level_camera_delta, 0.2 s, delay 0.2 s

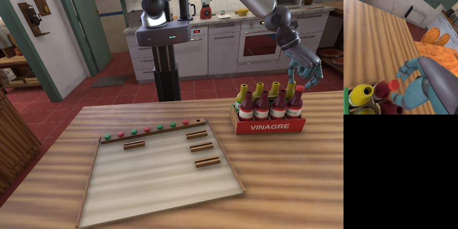R 431 342 606, 1 100 -1, 72 -1 -70, 37, tips 14 21 124, 24 72 125, 6 73 125, -10 42 60, -22 40 54. Base. Camera 559, -7 58 81, 99 12 0

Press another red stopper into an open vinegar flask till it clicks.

R416469511500506500502t500499500i500501500m500501500r500497505l501499505 B500500500
